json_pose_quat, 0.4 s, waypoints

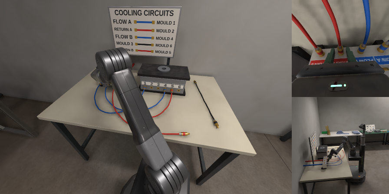R 568 507 59, 47 7 -88, -14 99 0, 36. Base. Camera -88 29 571, 73 24 -64, 32 -95 0
{"arm": {"position": [0.568, 0.507, 0.059], "rotation": [0.246, -0.069, 0.967, 0.018], "gripper": 0.036}, "base": [0.000, 0.000, 0.000]}

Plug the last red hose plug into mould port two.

{"arm": {"position": [0.529, 0.488, 0.109], "rotation": [0.246, -0.035, 0.969, 0.008]}}
